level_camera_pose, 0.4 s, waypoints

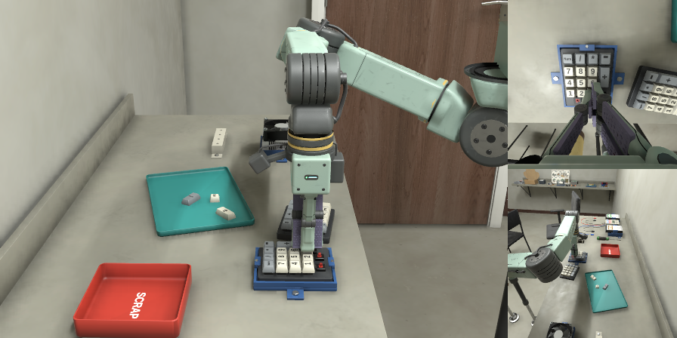R 75 447 780, 0 100 0, 3 0 100, 0. Base. Camera 498, 0 39 92, 100 1 0
R519612445500600500503500600000 B500500500

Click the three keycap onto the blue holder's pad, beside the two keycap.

R519614445500600500503500600000
